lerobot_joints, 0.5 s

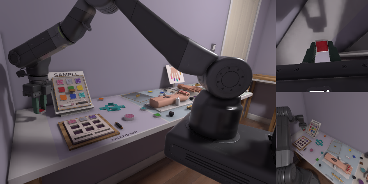R joints -29 66 51 0 58 0, 699 278 51, 8 4 -100, 48 -88 0, 29. Torso joints 476. Base. Camera 3 514 318, 56 -78 -27, -80 -59 5
{"j1.pos": -28.9, "j2.pos": 65.6, "j3.pos": 50.8, "j4.pos": -0.1, "j5.pos": 58.5, "j6.pos": 0.1, "grip.pos": 26, "t1.pos": 476.1, "forward.pos": 0.0, "left.pos": 0.0, "turn_left.pos": 0.0}

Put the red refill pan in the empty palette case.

{"j1.pos": -31.7, "j2.pos": 54.8, "j3.pos": 71.1, "j4.pos": -3.0, "j5.pos": 49.3, "j6.pos": 26.8, "grip.pos": 21, "t1.pos": 476.0, "forward.pos": 0.0, "left.pos": -0.1, "turn_left.pos": 0.0}
